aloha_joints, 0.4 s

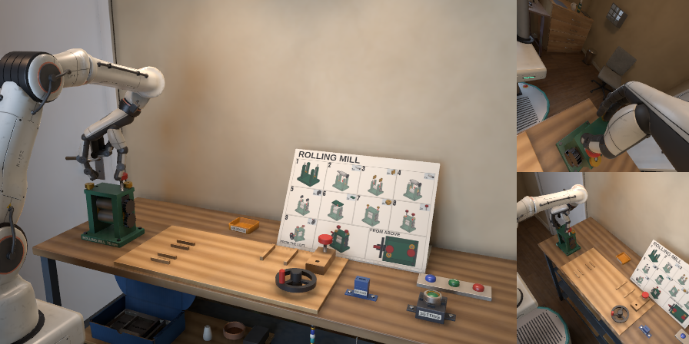R joints -4 22 81 -6 116 -154, 543 147 215, -2 -1 -100, -47 88 0, 52, tips 43 25 176, 34 98 178, 9 99 178, -14 57 94, -31 55 84. Torso joints 502. Base. Camera -476 -842 609, 87 42 -28, 43 -90 0
[-0.077, 0.380, 1.414, -0.100, 2.023, -2.687, 0.38, 0.043, 0.025, 0.176, 0.034, 0.098, 0.178, 0.009, 0.099, 0.178, -0.014, 0.057, 0.094, -0.031, 0.055, 0.084, 0.502, 0.000, 0.000, 0.000]

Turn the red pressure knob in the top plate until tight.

[-0.022, 0.428, 1.346, -0.170, 2.109, -2.843, 0.34, -0.004, 0.032, 0.174, 0.034, 0.099, 0.178, 0.009, 0.099, 0.178, -0.014, 0.057, 0.094, -0.030, 0.055, 0.084, 0.501, 0.000, 0.001, 0.002]
